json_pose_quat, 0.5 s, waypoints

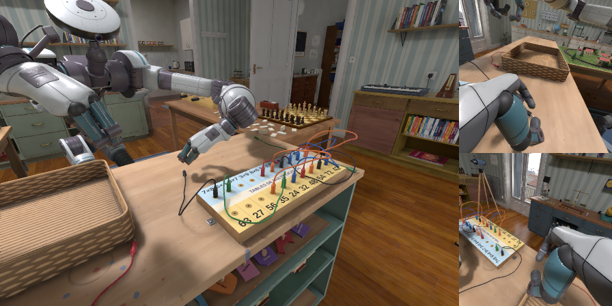R 777 -298 224, 1 36 -93, 100 1 1, 11, tips 24 36 133, 26 81 135, 9 54 92. L 680 -5 51, -65 -4 -76, -9 100 2, 11, tips 24 -36 133, 26 -81 135, 9 -54 93. Camera 1193 -467 372, -53 74 -41, 82 58 -2
{"right": {"position": [0.777, -0.298, 0.224], "rotation": [0.126, -0.690, -0.700, -0.134], "gripper": 0.011, "thumb": [0.024, 0.036, 0.133], "index": [0.026, 0.081, 0.135], "middle": [0.009, 0.054, 0.092]}, "left": {"position": [0.680, -0.005, 0.051], "rotation": [0.345, 0.047, -0.937, 0.006], "gripper": 0.011, "thumb": [0.024, -0.036, 0.133], "index": [0.026, -0.081, 0.135], "middle": [0.009, -0.054, 0.093]}}

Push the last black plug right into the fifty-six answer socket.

{"right": {"position": [0.767, -0.317, 0.226], "rotation": [0.173, -0.691, -0.680, -0.173], "index": [0.025, 0.081, 0.135]}, "left": {"position": [0.681, -0.005, 0.050], "rotation": [0.345, 0.048, -0.937, 0.006], "thumb": [0.024, -0.035, 0.134], "index": [0.025, -0.081, 0.136]}}
